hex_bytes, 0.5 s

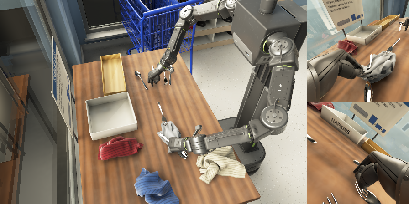R -39 1097 1146, -10 98 -18, -94 -15 -30, 0, tips 18 38 67, 14 42 105, 5 36 62, -9 34 55, -19 32 51. L 74 1014 658, 6 90 42, 98 2 -18, 0, tips 13 -37 103, 18 -42 105, 4 -39 106, -11 -38 102, -23 -39 91. Base. Camera 1906, -2 74 68, 100 3 0

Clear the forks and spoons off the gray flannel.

4FB7C078A800800800FFF7F67EF806800800800800800800800800800800800800800800800800800800FFF800800800800800800800800800800800800800800800800800800
